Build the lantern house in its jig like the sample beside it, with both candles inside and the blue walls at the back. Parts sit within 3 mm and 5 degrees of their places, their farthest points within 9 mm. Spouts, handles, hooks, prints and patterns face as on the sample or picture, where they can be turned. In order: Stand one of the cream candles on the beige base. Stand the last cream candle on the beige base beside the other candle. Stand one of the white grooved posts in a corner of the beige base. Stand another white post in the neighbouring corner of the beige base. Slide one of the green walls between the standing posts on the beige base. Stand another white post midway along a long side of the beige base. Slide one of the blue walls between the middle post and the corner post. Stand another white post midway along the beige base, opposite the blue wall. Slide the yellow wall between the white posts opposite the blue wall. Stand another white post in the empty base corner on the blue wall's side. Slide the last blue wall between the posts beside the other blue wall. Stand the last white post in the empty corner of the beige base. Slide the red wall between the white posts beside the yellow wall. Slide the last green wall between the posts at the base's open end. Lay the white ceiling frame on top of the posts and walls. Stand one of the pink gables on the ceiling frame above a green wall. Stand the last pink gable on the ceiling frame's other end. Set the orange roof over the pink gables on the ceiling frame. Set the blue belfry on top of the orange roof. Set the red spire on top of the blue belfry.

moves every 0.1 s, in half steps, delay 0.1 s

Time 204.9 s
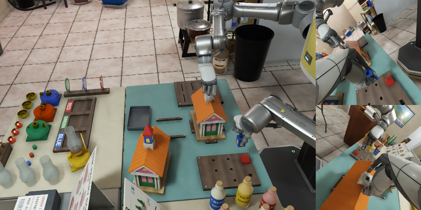C539 R551693508500600500508500400035t513517634i516587635m507548576r489543568e583635612 L573703455500600500506500400013t515469634i516429635m507452568r489454560e637653369

R501470513i500498500m500500505r500500504 L464444592t501483495
R502468530i500497500e508478518 L465446594t501483495
R503466556r500500501e519476538 L465446594t501483495
R502464580m500500501e531478556 L463446595t501483495
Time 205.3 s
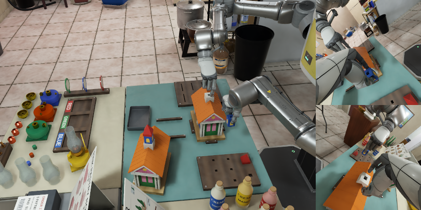C539 R551688514500600500508500400032t513517634i516585635m507547579r489543571e585630618 L566693472500600500506500400013t515469634i516429635m507452568r489454560e619654380

R500466596e539482564 L463446595t501483495
R501468602e543480564 L462446593t501483495
R500468605 L464448592t501483495
R500474600 L465454590t501483495
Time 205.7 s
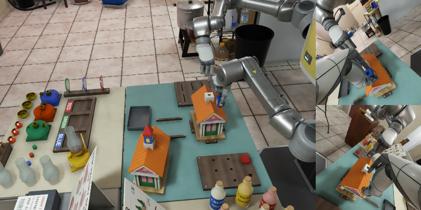C539 R551680537499600499507499400032t513517634i516584635m507547580r489543571e595626632 L557681495500600500506499400013t515469634i516429635m507452568r489454560e602651395

R502480589 L467462584t500484495
R502490569 L473480568t500484495
R501500543 L481500547t500484495
R502504519 L491514524t500484495
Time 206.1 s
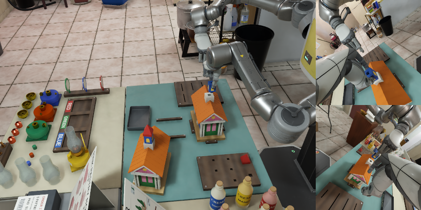C539 R551679550500600499508499400032t513517634i516584635m507547580r489543571e603625641 L552679508500600499506499400013t515469634i516429635m507452568r489454560e593649409

R502502504 L498522505t500484496
L501520497t500484496
Lt500484496
L504500498t500483495
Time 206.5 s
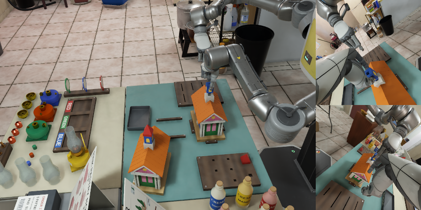C539 R551679550500600500508500400032t513517634i516584635m507547580r489543571e604625641 L551682508500600500506500400013t515470634i516429635m507452568r489454560e593651410

Lt500483495
Lt500483495
Lt500483495i503516495
Lt500483495
R502498495 L502498495t500483495
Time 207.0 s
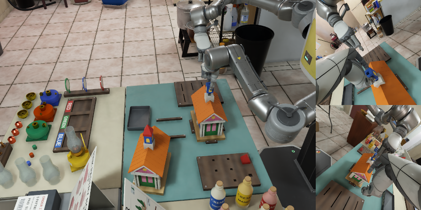C539 R551679551500600500508500400032t513517634i516584635m507547580r489543571e604625641 L551682508500600500506500400013t515470634i516429635m507452568r489454560e593651410

Lt499483495
Lt499483495
Lt499483495
Lt499483495
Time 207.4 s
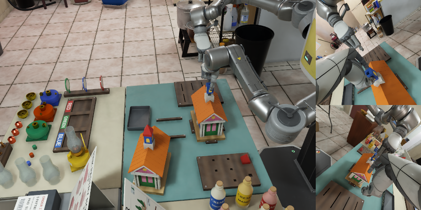C539 R551679550500600500508500400032t513517634i516584635m507547580r489543571e603625641 L551682508500600500506500400013t515470634i517429635m507452568r489454560e593651409

Lt499483495
L504500498501498502500t499483495
L505502496503496501500t499483495
L505504496503496503500t499483495
L505504496503496503500t499483495
L503504497t499483495
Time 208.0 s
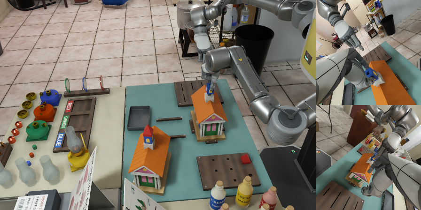C539 R551679550500600500508500400032t513517634i516584635m507547580r489543571e603625641 L552683508498600502508502400013t515470634i517429635m507452568r489454560e595653408

L501506497t499483495
L502510499t499483495
L502512499t499483495
L502514499t499483495
